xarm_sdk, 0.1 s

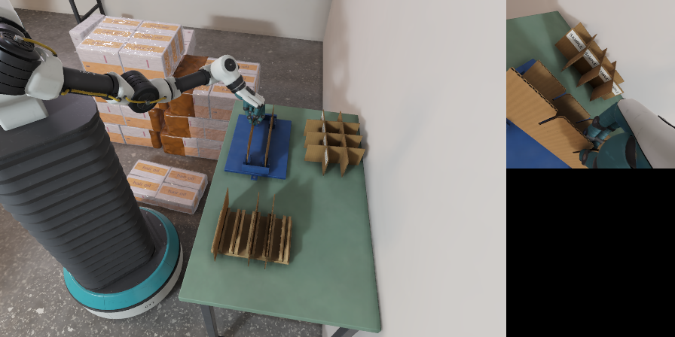R 625 -214 122, -15 -21 -97, 72 -69 4, 0, tips 15 38 124, 24 52 125, 6 52 125, -10 43 56, -22 42 51. Base. Camera 67 -929 917, 40 51 -76, 81 -58 4
arm.set_servo_cartesian([624.7, -213.8, 121.9, 177.7, 14.8, 45.7])
arm.set_gripper_position(0)
arm.move_thumb(14.6, 38.5, 124.0)
arm.move_index(23.7, 51.7, 125.3)
arm.move_middle(6.4, 52.1, 125.4)
arm.move_ring(-9.7, 42.8, 56.1)
arm.move_little(-22.0, 42.0, 50.8)
base.move(0.0, 0.0, 0.0)

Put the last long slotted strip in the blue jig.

arm.set_servo_cartesian([623.1, -214.1, 119.0, 177.3, 15.0, 45.1])
arm.set_gripper_position(2)
arm.move_thumb(14.9, 49.3, 120.1)
arm.move_index(22.3, 46.1, 123.1)
arm.move_middle(5.4, 47.5, 122.8)
arm.move_ring(-9.9, 42.2, 56.0)
arm.move_little(-21.6, 41.6, 50.8)
base.move(0.0, 0.1, 0.0)
